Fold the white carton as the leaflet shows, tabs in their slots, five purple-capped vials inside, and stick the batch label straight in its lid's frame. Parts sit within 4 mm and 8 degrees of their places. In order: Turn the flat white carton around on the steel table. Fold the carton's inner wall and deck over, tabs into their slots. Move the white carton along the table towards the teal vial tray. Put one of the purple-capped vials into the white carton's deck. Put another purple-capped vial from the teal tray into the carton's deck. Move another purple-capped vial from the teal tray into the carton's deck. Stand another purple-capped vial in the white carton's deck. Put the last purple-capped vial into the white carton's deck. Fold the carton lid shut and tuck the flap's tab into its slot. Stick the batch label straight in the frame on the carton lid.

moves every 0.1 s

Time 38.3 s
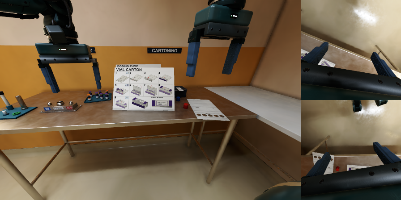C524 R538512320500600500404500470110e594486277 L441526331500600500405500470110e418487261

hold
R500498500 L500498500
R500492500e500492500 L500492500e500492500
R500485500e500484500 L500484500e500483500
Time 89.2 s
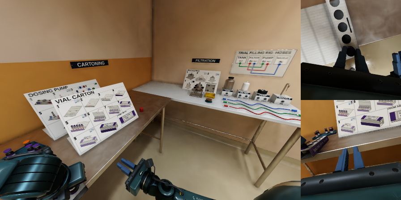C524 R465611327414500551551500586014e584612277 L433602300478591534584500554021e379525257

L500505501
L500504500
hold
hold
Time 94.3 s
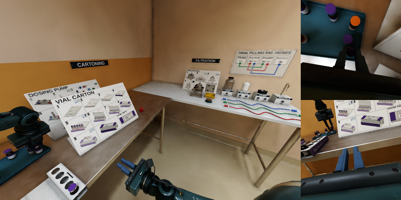C524 R465612327414500551551500586014e584612276 L358604342462591515536500593021e379535261

L500492500
L501483500
L503472498
L507467496500501500500e499483493
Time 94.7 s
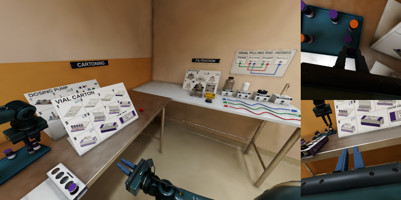C524 R465612327414500551551500586014e584612276 L359595342462591515536500593021e379532260

L517470491500502500500e497482488
L528480484500503500500e494485483
L538491478499505500500e493488481
L545497474499506500500
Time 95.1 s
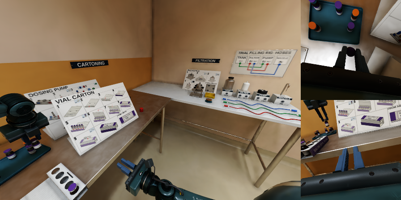C524 R465612327414500551551500586014e584612276 L372588334463591517542500591021e377526254

L549501472499506500500
L549501472500506500500
L549501472500506500500
L549501473499507499500e500494496
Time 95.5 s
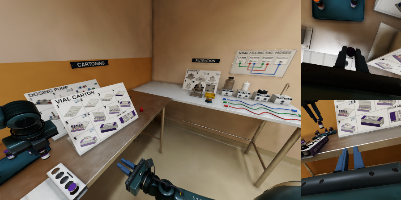C524 R465612327414500551551500586014e584612276 L393588322464591521550500586021e375524248

L549501473499507499500e503492500
L549502473500506500500e504493504
L548503473500506500500e506493508
L545504475499506499500e509493512
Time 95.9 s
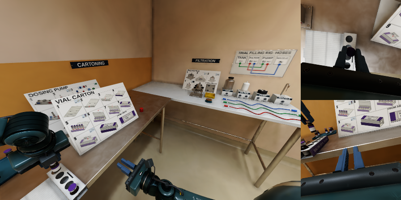C524 R465612327414500551551500586014e584612276 L414588310467591524558500581021e376520249

L538509479499504499500
L528514484500502500500
L518514490500502500500
L509511495
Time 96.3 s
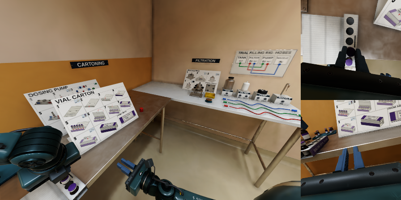C524 R465612327414500551551500586014e584612276 L425593304468591525561500579021e380520255

L504506498
hold
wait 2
L500501500
L500503500
